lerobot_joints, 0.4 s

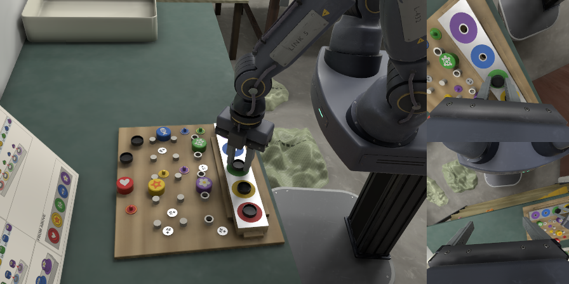R joints -14 7 28 107 -18 81 46, 312 -85 305, 0 0 -100, 0 100 0, 110. L joints -12 32 -25 117 -14 32 65, 399 260 53, 0 0 -100, -89 45 0, 29. Torso joints 528. Base. Camera 491 890 679, -4 -74 -67, -100 -2 7
{"right_j1.pos": -13.6, "right_j2.pos": 6.7, "right_j3.pos": 27.5, "right_j4.pos": 107.1, "right_j5.pos": -18.2, "right_j6.pos": 81.1, "right_j7.pos": 46.4, "right_grip.pos": 100, "left_j1.pos": -11.9, "left_j2.pos": 31.5, "left_j3.pos": -24.7, "left_j4.pos": 116.5, "left_j5.pos": -13.7, "left_j6.pos": 31.8, "left_j7.pos": 65.5, "left_grip.pos": 27, "t1.pos": 527.7, "forward.pos": 0.0, "left.pos": 0.0, "turn_left.pos": 0.0}

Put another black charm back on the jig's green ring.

{"right_j1.pos": -13.6, "right_j2.pos": 6.7, "right_j3.pos": 27.5, "right_j4.pos": 107.1, "right_j5.pos": -18.2, "right_j6.pos": 81.1, "right_j7.pos": 46.4, "right_grip.pos": 100, "left_j1.pos": -11.3, "left_j2.pos": 32.7, "left_j3.pos": -24.5, "left_j4.pos": 116.5, "left_j5.pos": -13.5, "left_j6.pos": 30.6, "left_j7.pos": 65.3, "left_grip.pos": 23, "t1.pos": 527.7, "forward.pos": -0.2, "left.pos": 0.0, "turn_left.pos": 0.0}
